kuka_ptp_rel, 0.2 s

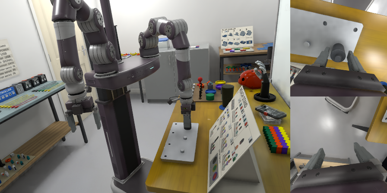R joints 66 18 28 122 -1 11 -14, 174 -444 982, 0 -1 -100, 78 62 0, 94. L joints -25 62 22 94 3 2 42, 375 40 796, 1 0 -100, -35 94 -1, 58. Torso joints 807. Base. Camera 837 -824 1364, -61 70 -37, 79 60 -13

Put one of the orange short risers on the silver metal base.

R: PTP_REL {A1 -0.02, A2 -0.01, A3 0.00, A4 0.01, A5 -0.03, A6 -0.01, A7 0.06}
L: PTP_REL {A1 0.02, A2 -0.03, A3 0.09, A4 -0.07, A5 0.21, A6 0.01, A7 -0.23}
